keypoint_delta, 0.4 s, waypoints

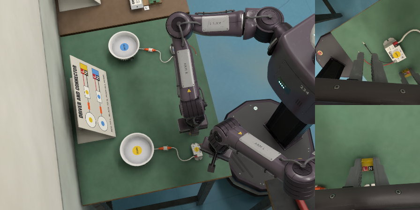R 106 1723 539, 0 100 0, 98 0 19, 19. L 186 1649 416, 0 100 0, -91 0 41, 13. Base. Camera 1735, -2 93 35, 100 2 0

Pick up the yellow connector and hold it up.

R502477499515499502478500496 L500500500 B500500500
